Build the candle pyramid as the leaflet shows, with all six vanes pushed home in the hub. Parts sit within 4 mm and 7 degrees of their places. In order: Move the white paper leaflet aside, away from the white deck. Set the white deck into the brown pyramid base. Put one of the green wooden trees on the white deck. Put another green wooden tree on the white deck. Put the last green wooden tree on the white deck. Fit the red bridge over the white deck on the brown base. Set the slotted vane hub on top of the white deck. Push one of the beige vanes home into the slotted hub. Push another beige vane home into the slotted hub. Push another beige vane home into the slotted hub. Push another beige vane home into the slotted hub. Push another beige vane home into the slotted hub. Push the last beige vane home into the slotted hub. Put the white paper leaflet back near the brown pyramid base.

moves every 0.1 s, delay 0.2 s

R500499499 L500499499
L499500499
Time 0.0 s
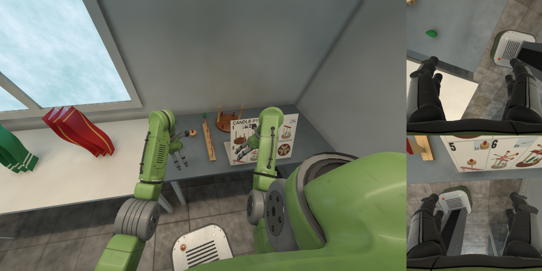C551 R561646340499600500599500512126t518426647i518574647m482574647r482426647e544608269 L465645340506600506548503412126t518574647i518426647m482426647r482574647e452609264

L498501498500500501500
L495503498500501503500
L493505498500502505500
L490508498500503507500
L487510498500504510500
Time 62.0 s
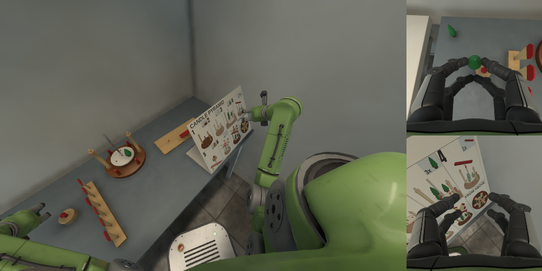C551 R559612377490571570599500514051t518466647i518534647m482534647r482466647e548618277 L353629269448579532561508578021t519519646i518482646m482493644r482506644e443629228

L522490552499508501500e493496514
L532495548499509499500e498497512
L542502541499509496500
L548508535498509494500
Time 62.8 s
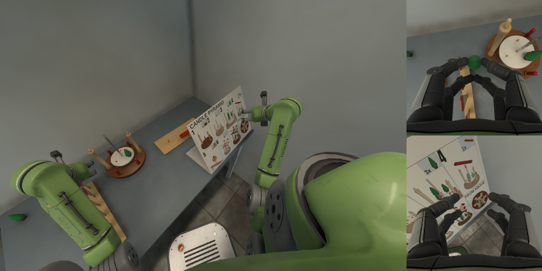C551 R558612377490571570599500514051t518466647i518534647m482534647r482466647e548618277 L379628307460583540578508562021t519519646i518482646m482493644r482506644e440626236

L520526537499505493500
Re500499500 L505524537500504495500e491505521
L495518528
L492511518
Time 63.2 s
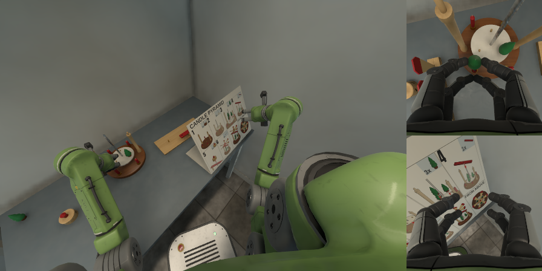C551 R558612377490571570599500514051t518466647i518534647m482534647r482466647e548617277 L392639323473587540584501555021t519519646i518482646m482493644r482506644e439626241

L493505508
L495503503
hold
hold
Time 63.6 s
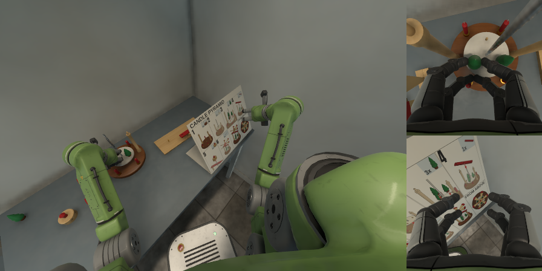C551 R559612377490571570599500514051t518466647i518534647m482534647r482466647e548617276 L390642329474588541584500554021t519519646i518482646m482493644r482506644e438626244

hold
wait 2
L500500499499500500500
L500502499
L500504500499500499500
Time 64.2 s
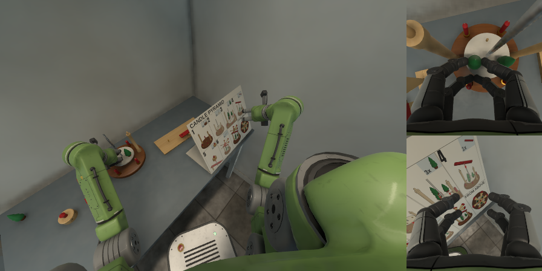C551 R559612377490571570599500514051t518466647i518534647m482534647r482466647e548617277 L389642329474587541584500554021t519519646i518482646m482493644r482506644e437626245

L500505500
L500505499
L500504499
L500504499
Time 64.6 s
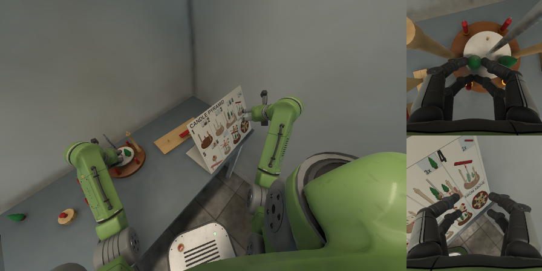C551 R559612377490571570599500514051t518466647i518534647m482534647r482466647e548617276 L389644329475588540584500554021t519519646i518482646m482493644r482506644e437626245

L500504499
L500504499
hold
hold
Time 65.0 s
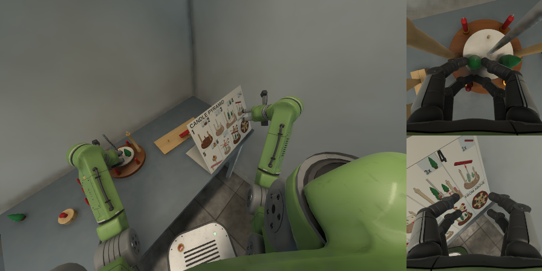C551 R559612377490571570599500514051t518466647i518534647m482534647r482466647e548617277 L389646329475588540584500554021t519519646i518482646m482493644r482506644e438627244

hold
L508499498
L516498496
L520498498
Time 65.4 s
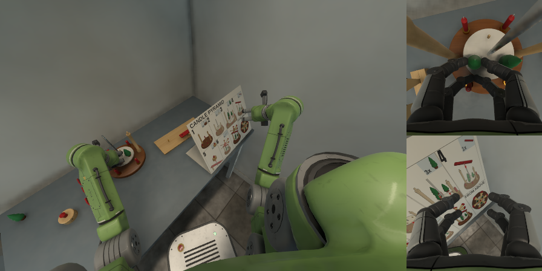C551 R558612377490571570599500514051t518466647i518534647m482534647r482466647e548617277 L389646329474588540584500554021t519518646i518482646m482493644r482506644e438627244

L520498503
L518499507
L516499510
L513500514
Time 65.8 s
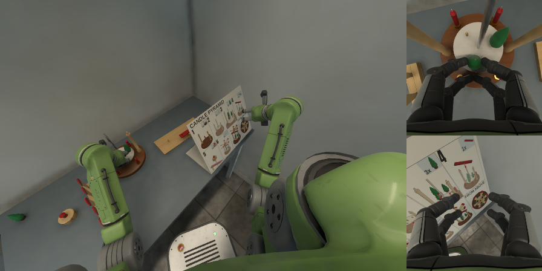C551 R558612377490571570599500514051t518466647i518534647m482534647r482466647e548617277 L397645329474588540584500554021t519519646i518482646m482493644r482506644e440627242

L510500516
L505501516
L502501515
L501501509
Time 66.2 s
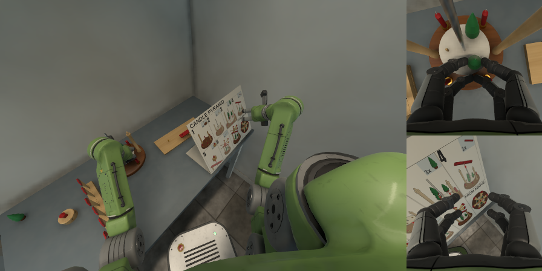C551 R558612377490571570599500514051t518466647i518534647m482534647r482466647e548617277 L402646336474588540584500554021t519519646i518482646m482493644r482506644e441626245

Lt500492497i500510497
hold
L499500499
Lt500494498i500507498m500503499r500497499
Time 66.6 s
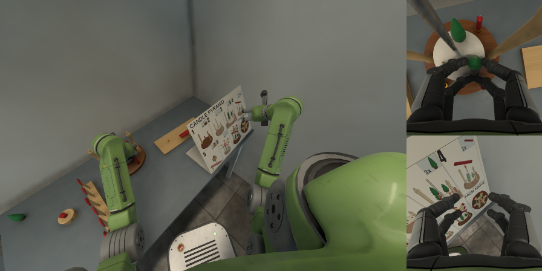C551 R558612377490571570599500514051t518466647i518534647m482534647r482466647e548617277 L403646339474588540584500554021t519518646i518482646m482493644r482506644e440626249

Lt500498499i500503499m500501499r500499499
Lt500501500i500499500m500499500r500501500
Lt500501500i500499500m500499500r500501500
Lt500502500i500498500m500498500r500502500
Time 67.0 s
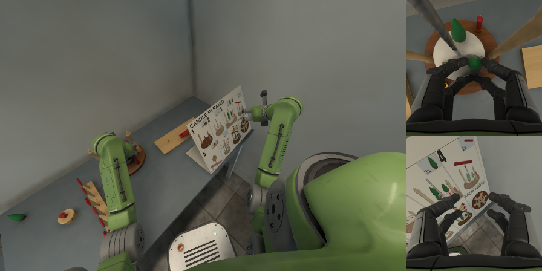C551 R558612377490571570599500514051t518466647i518534647m482534647r482466647e548617277 L403646339474588540584500554022t519519646i518482646m482493644r482506644e440626249

Lt500502500i500498500m500497500r500503500
Lt500504500i500496500m500496500r500504500
Lm500495501r500505501
Lt500501500i500498500m500490501r500511501
